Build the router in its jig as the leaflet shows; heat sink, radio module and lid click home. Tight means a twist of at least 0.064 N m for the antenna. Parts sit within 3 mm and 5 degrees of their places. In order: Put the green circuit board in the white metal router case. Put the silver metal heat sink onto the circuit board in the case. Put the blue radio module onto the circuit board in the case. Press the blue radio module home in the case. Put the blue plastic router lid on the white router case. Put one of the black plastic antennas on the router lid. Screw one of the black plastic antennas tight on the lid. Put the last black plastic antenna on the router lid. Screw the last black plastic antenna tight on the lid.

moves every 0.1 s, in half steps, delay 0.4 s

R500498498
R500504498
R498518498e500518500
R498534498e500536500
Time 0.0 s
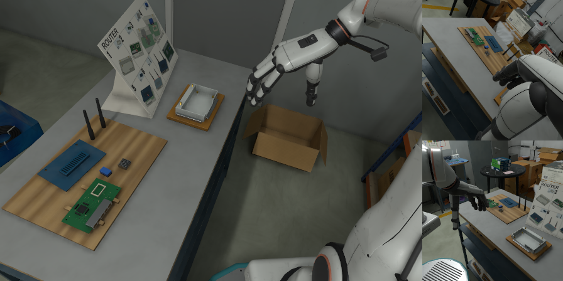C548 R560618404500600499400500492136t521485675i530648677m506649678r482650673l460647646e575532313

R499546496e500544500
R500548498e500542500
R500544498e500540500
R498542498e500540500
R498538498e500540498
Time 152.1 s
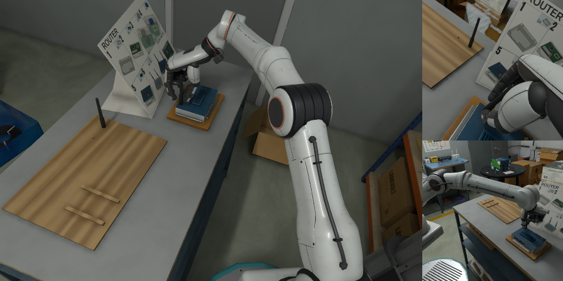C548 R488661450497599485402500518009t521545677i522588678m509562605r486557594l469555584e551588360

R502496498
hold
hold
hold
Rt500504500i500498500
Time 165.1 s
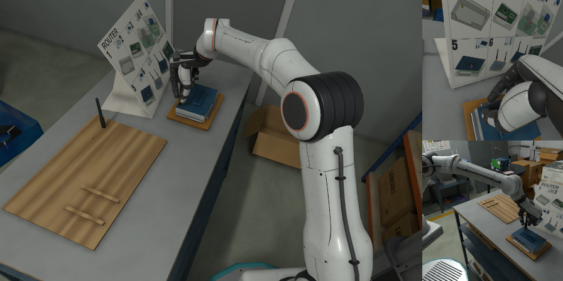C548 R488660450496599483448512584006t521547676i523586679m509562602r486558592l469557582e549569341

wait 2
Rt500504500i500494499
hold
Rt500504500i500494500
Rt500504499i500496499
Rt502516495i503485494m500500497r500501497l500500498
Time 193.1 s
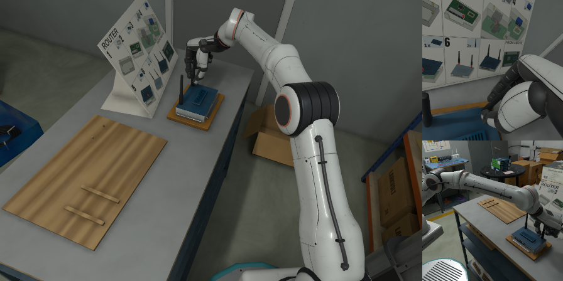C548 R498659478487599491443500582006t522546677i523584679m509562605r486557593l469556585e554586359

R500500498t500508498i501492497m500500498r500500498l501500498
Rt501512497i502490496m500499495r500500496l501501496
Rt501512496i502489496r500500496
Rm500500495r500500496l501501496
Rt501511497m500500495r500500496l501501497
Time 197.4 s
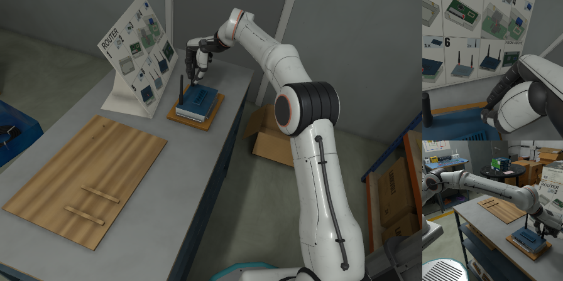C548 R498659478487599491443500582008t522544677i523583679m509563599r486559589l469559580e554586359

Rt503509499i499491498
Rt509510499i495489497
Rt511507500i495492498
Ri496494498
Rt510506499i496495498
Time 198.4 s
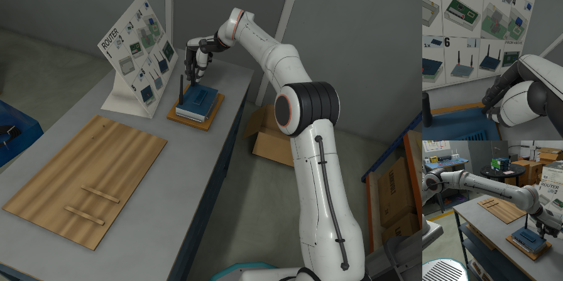C548 R498659478487599491443500582000t511551677i532575679m509563599r486559589l469559580e554586359

hold
Rt505501500i498501500
Rt503498499i499503500
Rt502496499i499505500
Rt500497499i501504499
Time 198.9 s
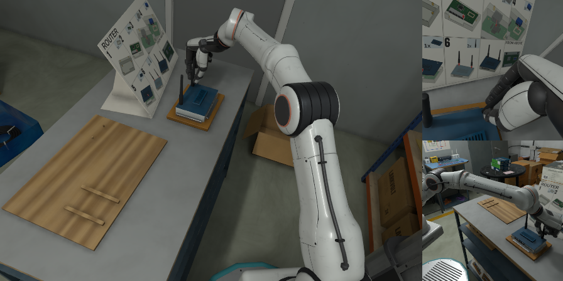C548 R498659478487599491443500582002t520548677i524578679m509563599r486559589l469559580e554586359

Rt493499500i506502500
Rt487504500i511497500
Rt486507500i512494500
Rt492508500i508493500
Rt500509500i501492499
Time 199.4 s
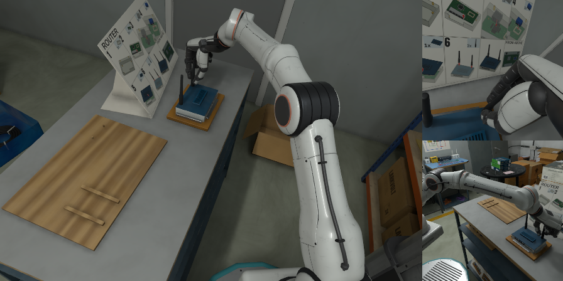C548 R498659478487599491443500582008t520544676i525583678m509563599r486559589l469559580e554586359

Rt507510499i496490497
Rt509510499i494489497
Rt510506499i496494498
hold
Rt511506498i497494497
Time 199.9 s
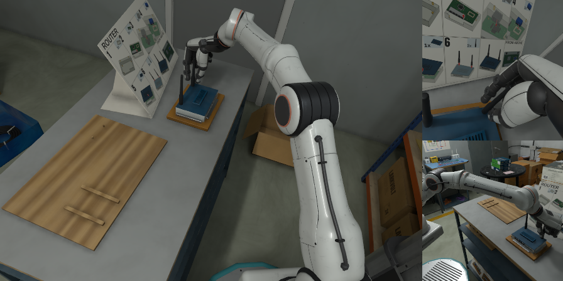C548 R498659478487599491443500582000t509554677i535573678m509563599r486559589l469559580e554586359

Rt511507498i496494497
Rt512508498i495494497
Rt512509498i495493497
Rt512510497i496492497
Rt511511496i497491496
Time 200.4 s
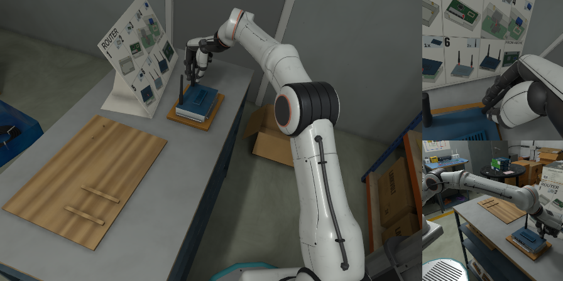C548 R498659478487599491443500582000t511551677i531575678m509563599r486559589l469559580e554586359

hold
Rt504500499i498502500
Rt503497499i499505500
Rt501496500i499505500
Rt496498500i504503500
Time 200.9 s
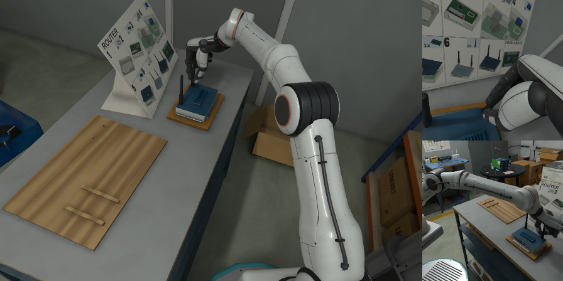C548 R498659478487599491443500582002t520548677i523578678m509563599r486559589l469559580e554586359

Rt489501500i509499500
Rt486506500i513495500
Rt489507500i511493500
Rt497508500i504493500
Rt504510499i497491498
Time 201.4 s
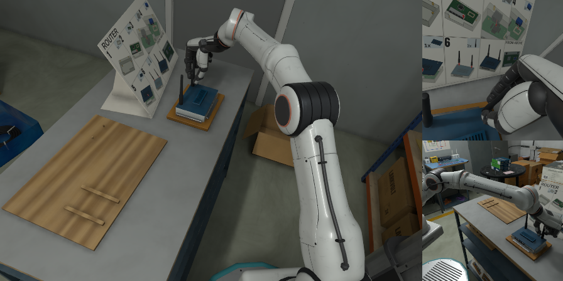C548 R498659478487599491443500582007t517544677i527583678m509563599r486559589l469559580e554586359

Rt509511499i494489497
Rt510507499i495493498
hold
Rt510506499
R500500498t510507498i496494497
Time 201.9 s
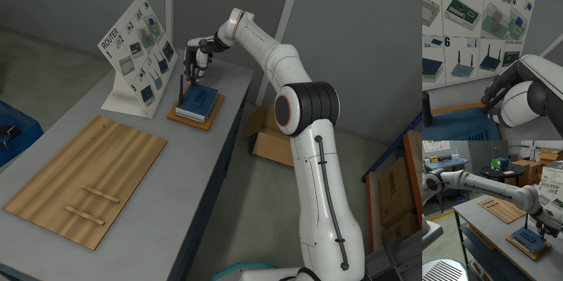C548 R498659478487599491443500582000t509554677i534573678m509563599r486559589l469559580e554586359

Rt511508498i495494497
Rt512509497i495493496
Rt512510497i496492497
Rt512511496i497491496
Ri498491497
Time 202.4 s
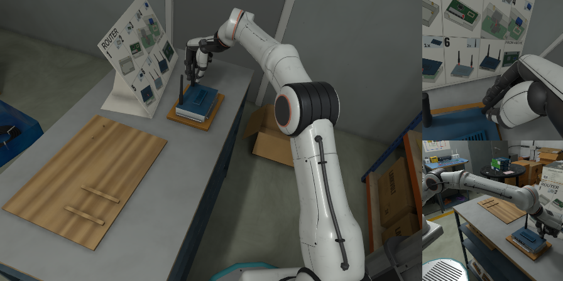C548 R498659478487599491443500582000t512550677i529576679m509563599r486559589l469559580e554586359

Rt505501499i499501500
Rt502498499i499504500
Rt502496500i500505500
Rt498497500i501504500
Rt492500500i507501500
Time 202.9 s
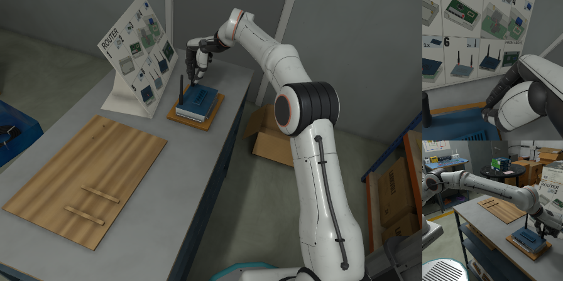C548 R498659478487599491443500582002t521547677i523579679m509563599r486559589l469559580e554586359

Rt487504500i512496500
Rt487508500i512493500
Rt493508500i507493500
Rt501509499i499492498
Rt508510499i495489497
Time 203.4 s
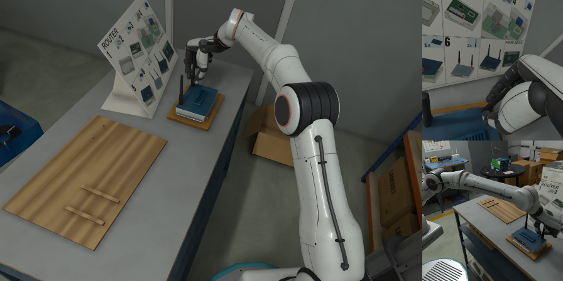C548 R498659478487599491443500582006t514545677i530582679m509563599r486559589l469559580e554586359

Rt509510499i494489497
Rt510507499i497494498
Rt510506499i497494498
Rt511507498i497495497
Rt511507498i495494497
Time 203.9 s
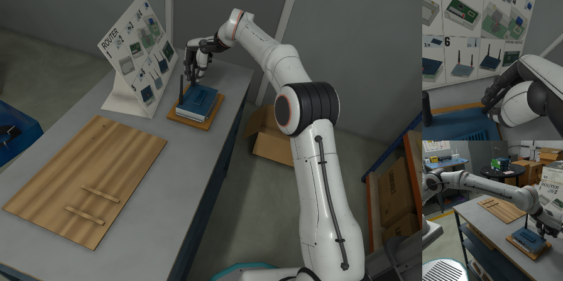C548 R498659478487599491443500582000t509553677i534573678m509563599r486559589l469559580e554586359

Rt512508497i495493496
Rt512509497i495493497
Rt511510497i496492497
Rt511512497
hold
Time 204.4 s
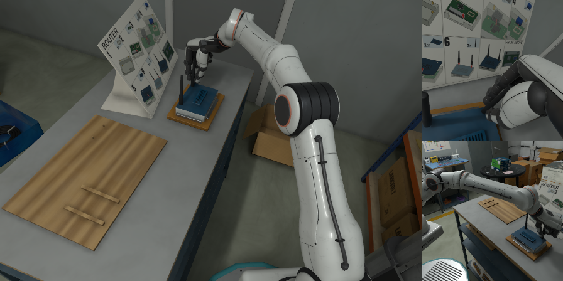C548 R498659478487599491443500582000t514550677i529576678m509563599r486559589l469559580e554586359

Rt504499500i498503500
Rt503496499i499505500
Rt501496499
Rt495498500i505502500
Rt488502500i510498500
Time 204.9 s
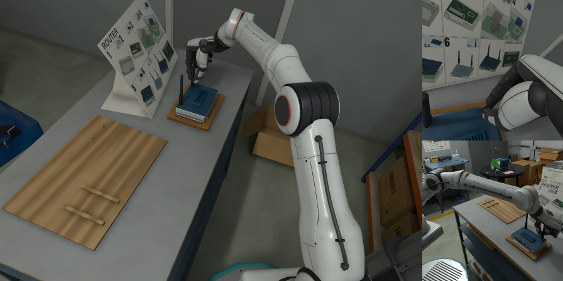C548 R498659478487599491443500582002t521547677i523579679m509563599r486559589l469559580e554586359

Rt486507500i513495500
Rt490508500i509493500
Rt498509500i503492499
Rt505510499i496490498
Rt509511498i494489496
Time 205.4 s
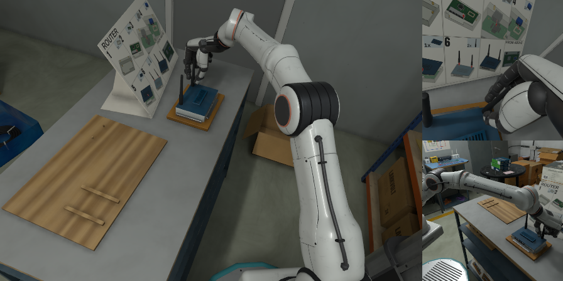C548 R498659478487599491443500582004t511547677i533580679m509563599r486559589l469559580e554586359

Rt510507499i496494498
Rt510506499i497494498
Rt511506499i497495498
Rt511507498i496494497
Rt511507497i495494496
